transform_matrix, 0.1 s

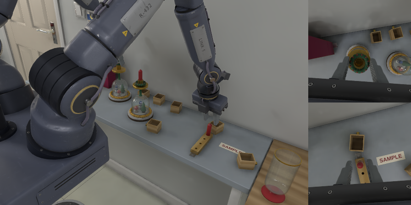R 517 -351 84, 34 -5 -94, -15 -99 0, 32. L 547 126 187, 32 -8 -95, -25 -97 0, 45. Base. Camera -190 -594 556, 71 50 -50, 59 -81 3
right matrix: 0.927 -0.150 0.343 0.517 -0.140 -0.989 -0.054 -0.351 0.348 0.002 -0.938 0.084; gripper: 0.032
left matrix: 0.916 -0.249 0.315 0.547 -0.235 -0.968 -0.083 0.126 0.326 0.002 -0.945 0.187; gripper: 0.045
base: 0.000 0.000 0.000

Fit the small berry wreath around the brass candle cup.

right matrix: 0.927 -0.150 0.343 0.517 -0.140 -0.989 -0.053 -0.351 0.347 0.001 -0.938 0.084
left matrix: 0.916 -0.249 0.315 0.547 -0.235 -0.968 -0.083 0.127 0.325 0.002 -0.946 0.181; gripper: 0.043
